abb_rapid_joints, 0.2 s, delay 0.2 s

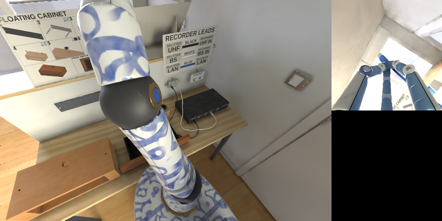R joints -50 21 -94 51 -134 -28 -15, 617 -101 1690, 93 -30 19, 18 -6 -98, 0, tips 0 -3 145, 7 4 146, -7 4 146. Torso joints 545. Base. Camera 5 107 1567, 55 -37 -75, -55 -83 0
MoveAbsJ [-49.9,21.2,-93.9,50.7,-133.9,-27.7,-15.4], vmax, fine, tool0;
g_MoveTo 0.0;
Set_thumb [0.0,-3.2,145.4];
Set_index [7.0,3.9,146.1];
Set_middle [-7.0,3.9,146.1];
Set_torso [544.6];
Set_base [0.0,0.0,0.0];

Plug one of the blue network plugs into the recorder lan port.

MoveAbsJ [-45.8,17.6,-94.4,54.7,-135.1,-26.4,-20.3], vmax, fine, tool0;
g_MoveTo 42.3;
Set_thumb [0.0,23.3,124.9];
Set_index [-27.0,-16.0,112.6];
Set_middle [27.4,-16.1,112.6];
Set_base [0.1,0.0,0.0];
